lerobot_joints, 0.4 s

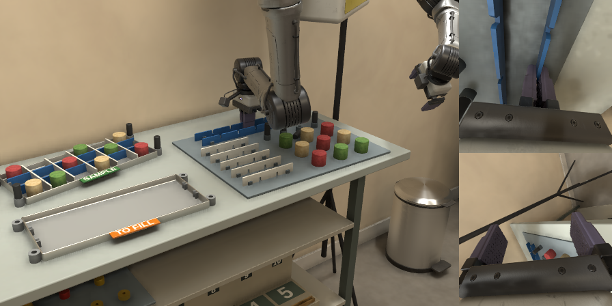R joints -62 34 -77 108 -75 -114 57, -250 -231 160, 37 -62 -69, -49 50 -71, 94. L joints -5 -8 -50 93 -9 -97 107, 243 -92 26, 0 0 -100, 85 -53 0, 4. Torso joints 562. Base. Camera -386 1356 644, 39 -82 -42, -90 -43 0
{"right_j1.pos": -61.7, "right_j2.pos": 34.2, "right_j3.pos": -77.0, "right_j4.pos": 107.8, "right_j5.pos": -74.9, "right_j6.pos": -114.4, "right_j7.pos": 57.0, "right_grip.pos": 100, "left_j1.pos": -4.8, "left_j2.pos": -8.4, "left_j3.pos": -49.6, "left_j4.pos": 93.5, "left_j5.pos": -9.3, "left_j6.pos": -96.5, "left_j7.pos": 106.5, "left_grip.pos": 4, "t1.pos": 561.6, "forward.pos": 0.0, "left.pos": 0.0, "turn_left.pos": 0.0}

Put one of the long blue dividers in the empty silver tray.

{"right_j1.pos": -61.7, "right_j2.pos": 34.2, "right_j3.pos": -77.0, "right_j4.pos": 107.8, "right_j5.pos": -75.0, "right_j6.pos": -114.4, "right_j7.pos": 57.1, "right_grip.pos": 100, "left_j1.pos": -5.2, "left_j2.pos": -8.3, "left_j3.pos": -49.5, "left_j4.pos": 98.4, "left_j5.pos": -9.6, "left_j6.pos": -101.1, "left_j7.pos": 105.5, "left_grip.pos": 0, "t1.pos": 561.6, "forward.pos": 0.0, "left.pos": 0.0, "turn_left.pos": 0.0}
